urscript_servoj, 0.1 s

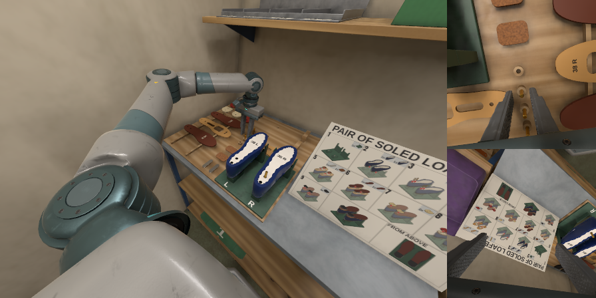R joints 118 59 -60 136 -67 95 -122, 414 -219 387, 48 26 -84, -47 88 0, 128. L joints 93 53 -97 89 92 -86 36, 649 396 57, 0 1 -100, 0 100 1, 30. Torso joints 662. Base. Camera 115 57 541, 53 49 -69, 68 -73 0
servoj([2.0663, 1.0216, -1.0534, 2.3809, -1.1688, 1.6583, -2.1335]) # right
rq_move(0) # right
servoj([1.6314, 0.9252, -1.6906, 1.5456, 1.6048, -1.5042, 0.6200]) # left
rq_move(195) # left
set_torso([0.662])
set_base([0.000, 0.000, 0.0000])

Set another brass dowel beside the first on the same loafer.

servoj([1.6146, 0.9241, -1.6922, 1.5446, 1.5950, -1.4873, 0.6210]) # left
